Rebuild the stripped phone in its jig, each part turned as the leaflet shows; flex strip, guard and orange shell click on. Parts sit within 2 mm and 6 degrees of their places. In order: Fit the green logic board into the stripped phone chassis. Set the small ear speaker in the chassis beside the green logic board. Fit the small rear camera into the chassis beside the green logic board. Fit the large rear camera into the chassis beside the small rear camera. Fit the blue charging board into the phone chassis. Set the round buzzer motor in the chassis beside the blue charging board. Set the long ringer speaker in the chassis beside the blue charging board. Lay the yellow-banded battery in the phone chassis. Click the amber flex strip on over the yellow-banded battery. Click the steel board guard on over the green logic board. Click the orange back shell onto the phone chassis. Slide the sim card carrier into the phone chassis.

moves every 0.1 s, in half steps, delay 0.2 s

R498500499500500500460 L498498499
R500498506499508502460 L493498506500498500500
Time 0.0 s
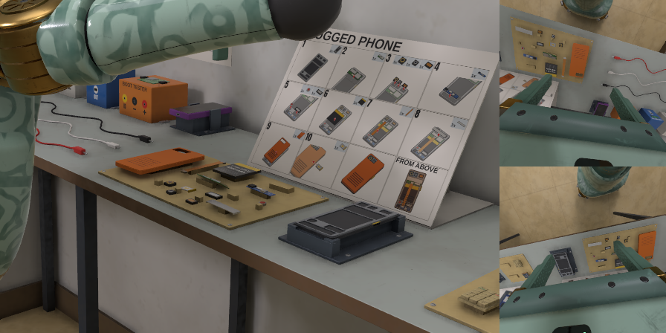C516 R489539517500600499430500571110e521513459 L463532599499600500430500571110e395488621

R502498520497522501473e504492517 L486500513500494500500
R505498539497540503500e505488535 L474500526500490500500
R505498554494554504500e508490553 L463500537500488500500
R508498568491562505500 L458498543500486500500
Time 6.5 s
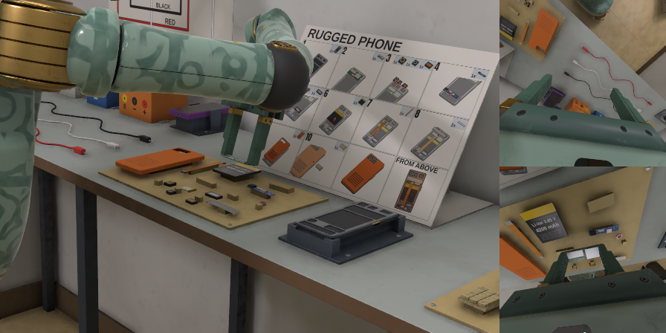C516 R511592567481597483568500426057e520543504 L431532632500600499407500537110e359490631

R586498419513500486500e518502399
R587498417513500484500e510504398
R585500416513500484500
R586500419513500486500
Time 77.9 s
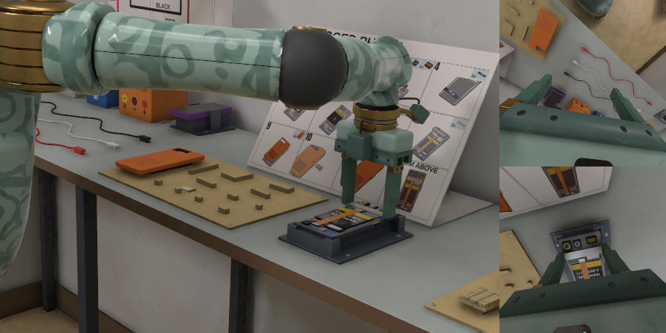C516 R556599529500600498570499428068e525533465 L430532631500600499407500537110e359490631

hold
R500516500
hold
hold
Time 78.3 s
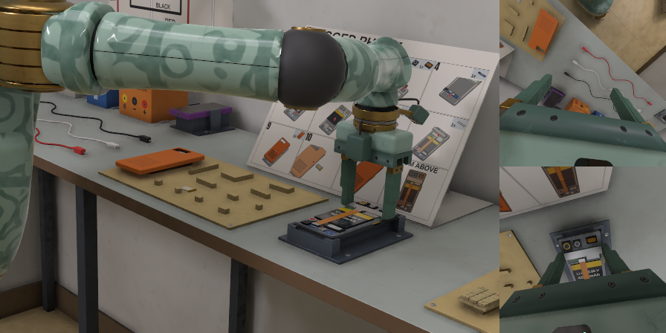C516 R556599529500600498570499428068e525533465 L430532631500600499407500537110e359490631

R500512500
R500506500
hold
hold
hold
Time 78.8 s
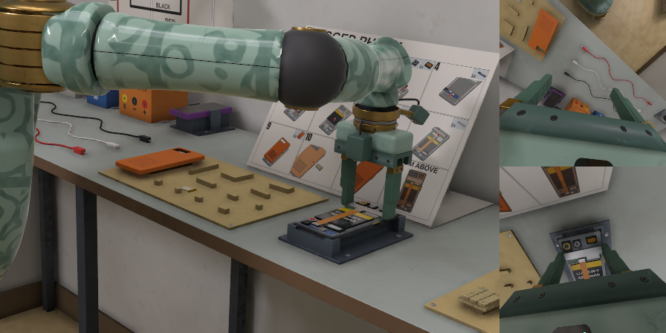C516 R556599529500600498570499428068e525533465 L430532631500600499407500537110e359490631

R500500500
hold
L500500500
hold
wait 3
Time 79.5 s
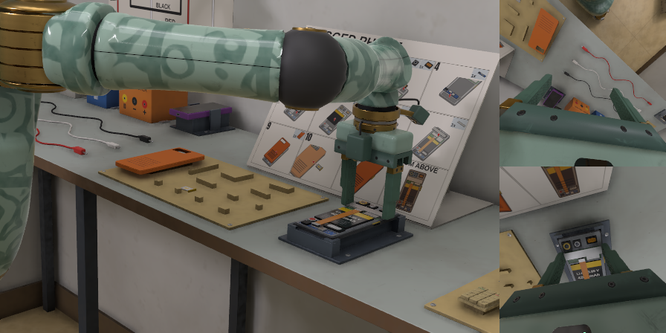C516 R556599529500600498570499428068e525533465 L431532632500600499407500537110e359490631

hold
R500498500500500500510
R500498500500500500504
hold
R498500499
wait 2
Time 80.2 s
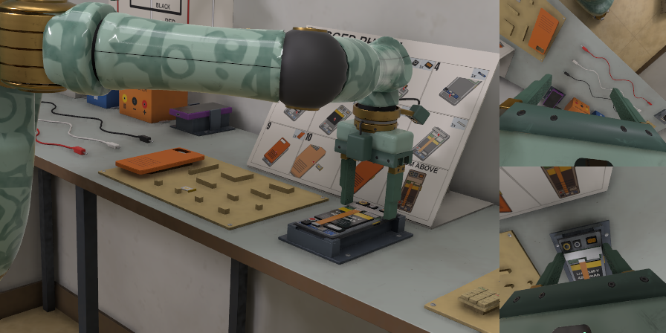C516 R556599529500600498570499428072e525533465 L431532632500600499407500537110e359490631

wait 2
R500492500
R497484501
R484476513
R462472528
R438478550500498500500
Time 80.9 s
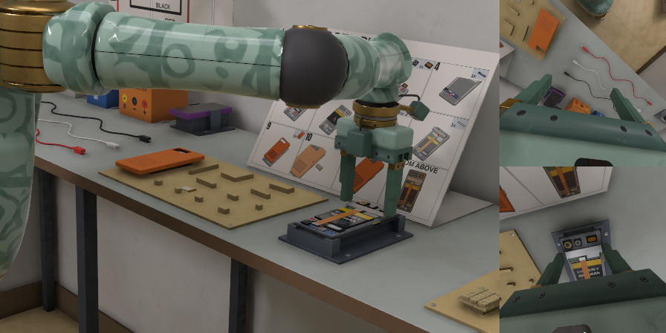C516 R555596530500600498570499428072e525532465 L431532632500600499407500537110e359490631

R420488566500498500510
R407496576
R403498581
R401498580500498500500
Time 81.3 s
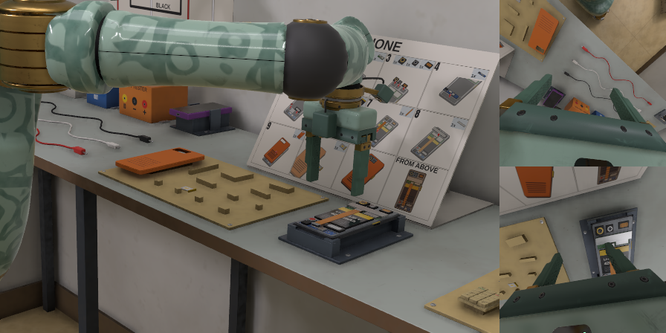C516 R542594541500600499570499429082e525531470 L431532632500600499407500537110e359490631

R399498579
R399500581
R401500582501498503500
R401500580
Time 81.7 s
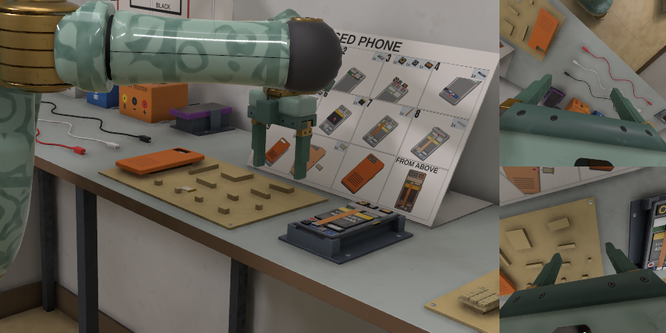C516 R517593561501600499571499429082e525533490 L431532632500600499407500537110e359490631

R401498580502498501500
R401498582
R401498582500498500500
R401500582
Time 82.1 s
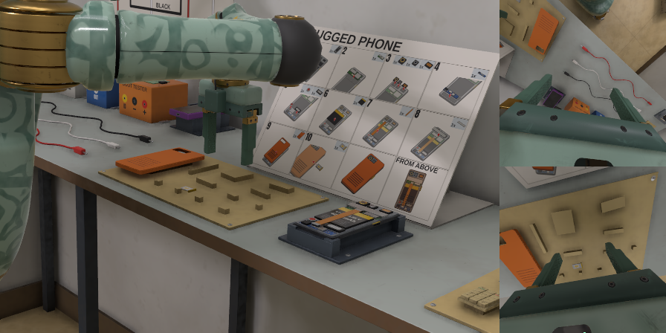C516 R496593578500600499572499430082e519534510 L431532632500600499407500537110e359490631

R404504579502498501500
R417514567
R434524555502498501500
R457530534
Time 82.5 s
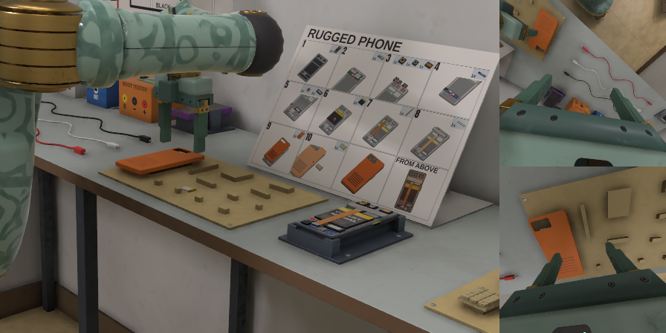C516 R476595595500600499572499431082e506536530 L431532632500600499407500537110e359490631

R480530517
R493520506
hold
R501500498
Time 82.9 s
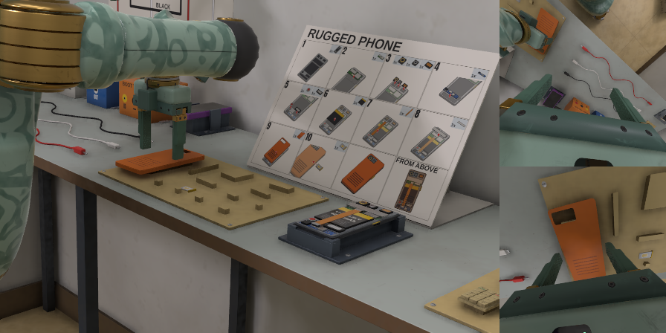C516 R469600600500600499573500432082e501539535 L431532632500600499407500537110e359490631

hold
hold
hold
R500508500
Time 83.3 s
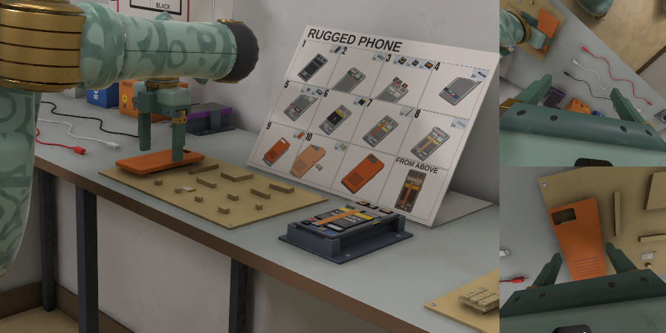C516 R469601600500600499573500432082e501539535 L431532632500600499407500537110e359490631

R500514500
R500514500
R500510500
hold
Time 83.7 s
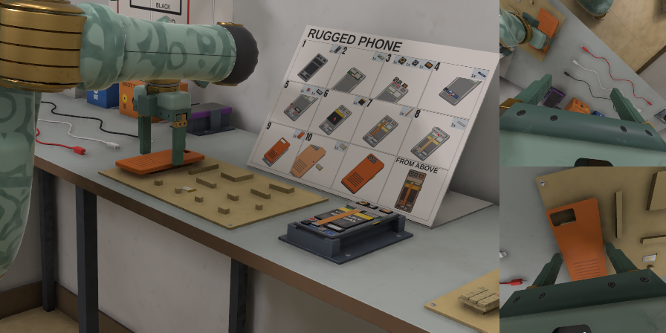C516 R469603600499600499573500432082e501541535 L431532632500600499407500537110e359490631

hold
hold
hold
R501498498501500498488
hold
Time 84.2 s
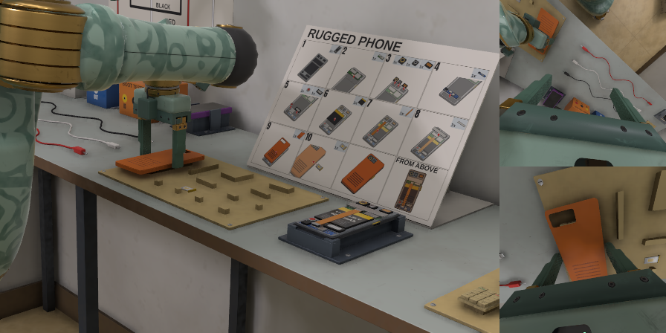C516 R469604600500600499573500432082e501541535 L431532632500600499407500537110e359490631

hold
R498500499
R498500499500500500492
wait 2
R498488499
R501476498
R508460490
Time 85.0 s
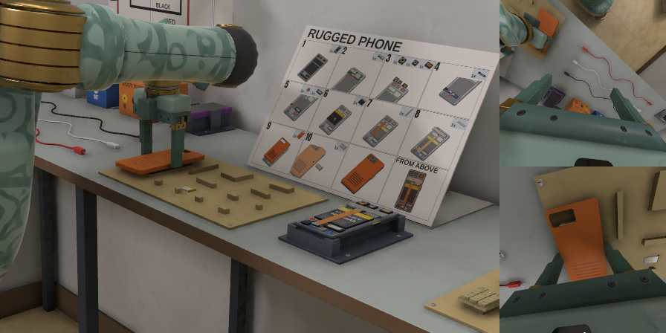C516 R470603600500600499573500432075e501541535 L431532632500600499407500537110e359490631

R521452476
R545458454
R568470431
R583482416497502501500
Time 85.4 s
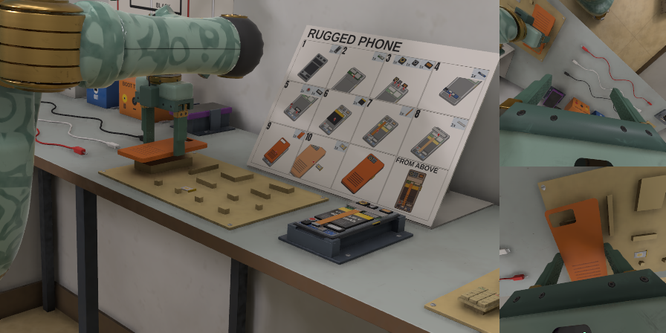C516 R473595597500600500573500432075e506535529 L431532632500600499407500537110e359490631

R588494409
R589498407
R592500406500502500500
R592500406
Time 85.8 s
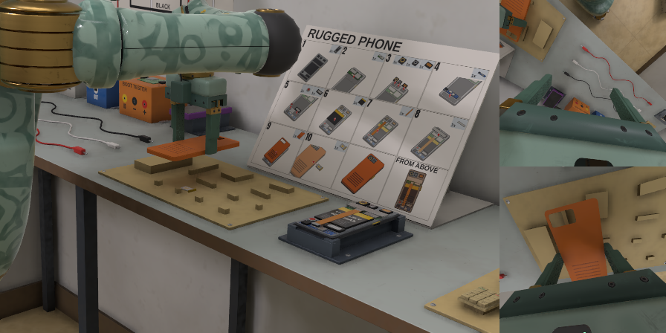C516 R491592579500600500572500431075e519533509 L431532632500600499407500537110e359490631

R590500405498502499500
R589500407498502499500
R591500408
R592500406498502499500
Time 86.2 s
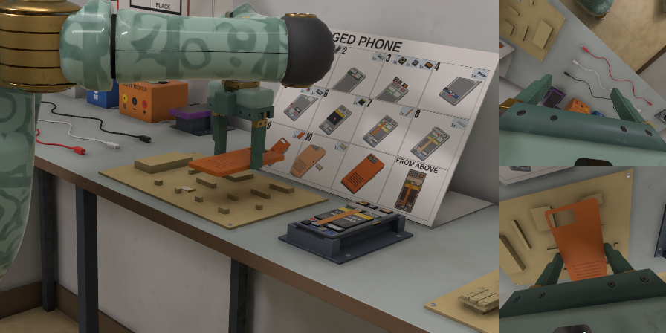C516 R511592559500600500572500430075e525532485 L431532632500600499407500537110e359490631

R592500406
R592500406498502499500
R588500409500502500500
R577506420500502500500
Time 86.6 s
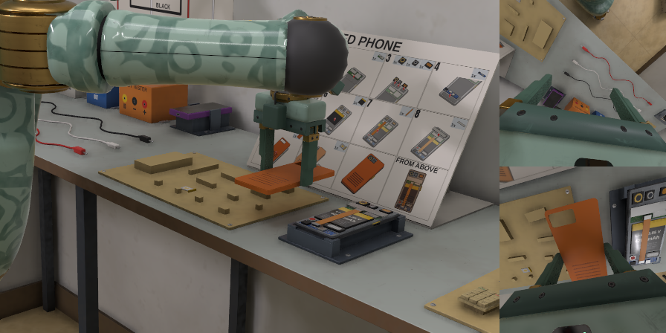C516 R530592539500600499571499430075e525531466 L431532632500600499407500537110e359490631

R565512434
R543520455498502499500
R524522473
R511514489
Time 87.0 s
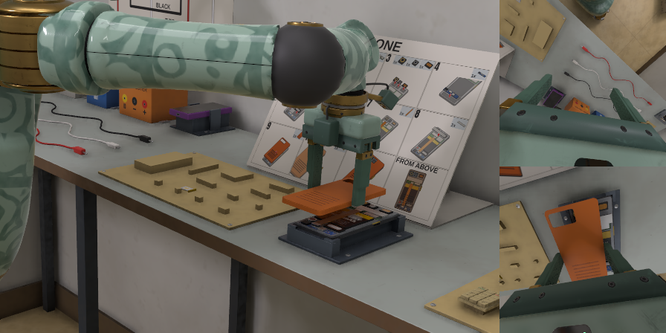C516 R546594524499600499570500429075e522531456 L431532632500600499407500537110e359490631

R503504497
hold
hold
R498506499500500500490
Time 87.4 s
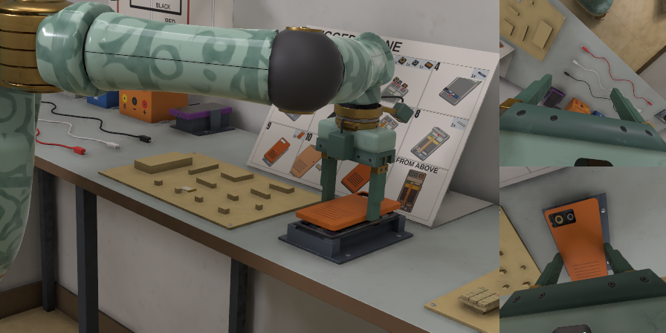C516 R548597521500600498570499428075e522532455 L431532632500600499407500537110e359490631

R498512499
R498512499
R500508500
hold
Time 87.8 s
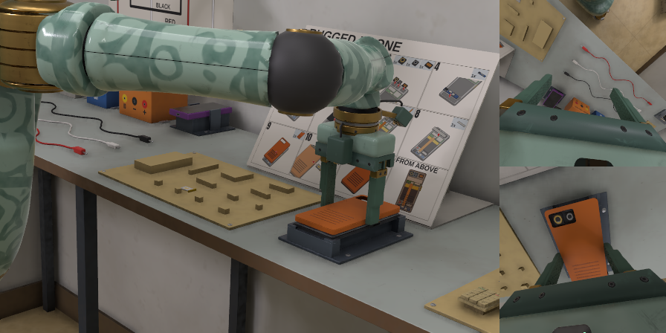C516 R548599521500600498570499428075e522533455 L431532632500600499407500537110e359490631

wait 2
R501504498
hold
R499504497
hold
R498504499
R497504501
R499504502
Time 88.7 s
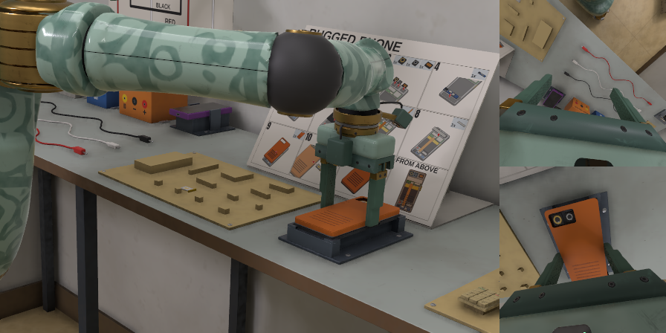C516 R548599521500600498570499428075e522533455 L431532632500600499407500537110e359490631

R502504501
R503504499
R502504496
R501504498
R498502499500500500500
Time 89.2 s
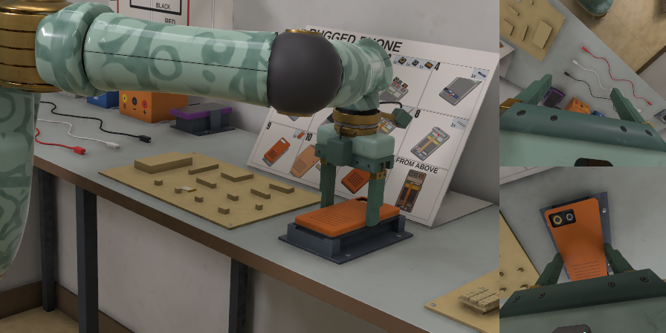C516 R548599521500600498570499428075e522533455 L430532632500600499407500537110e359490631

R498508499
R498512499
R498516499
R498520499
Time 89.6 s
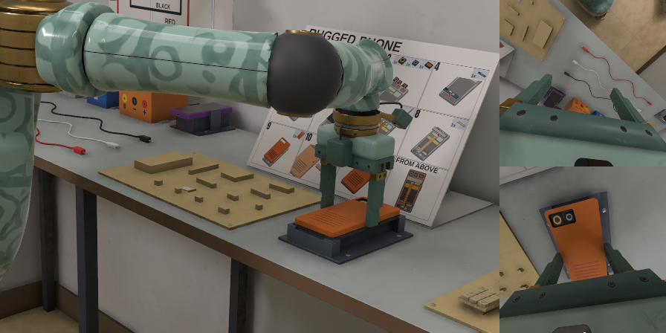C516 R548599521500600499570499428075e522533455 L430532631500600499407500537110e359490631

R498524499
R500524500
hold
hold
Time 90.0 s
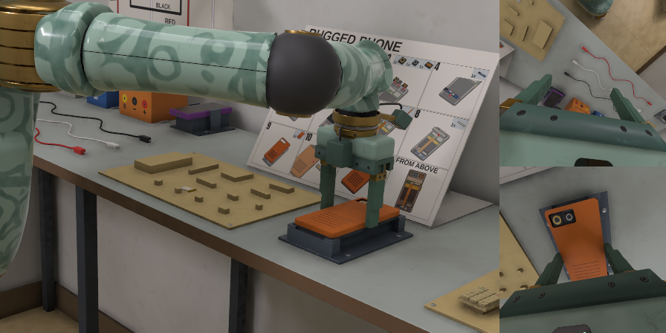C516 R548600521500600499570499428075e522533455 L430532631500600499407500537110e359490631

hold
R498514499
R498508499
R498506499
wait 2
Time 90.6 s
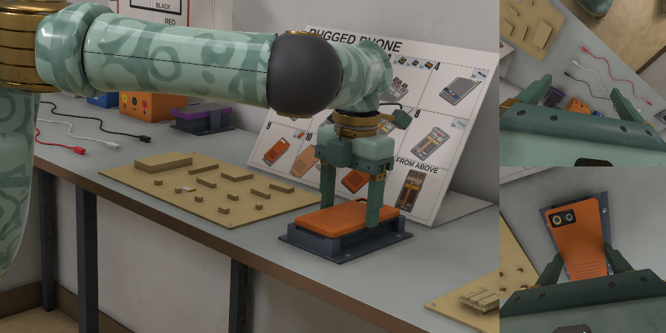C516 R548600521500600499570499428075e522533455 L431532632500600499407500537110e359490631

hold
R500500500500500500500
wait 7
R500498500500500500510
R500498500500500500504
hold
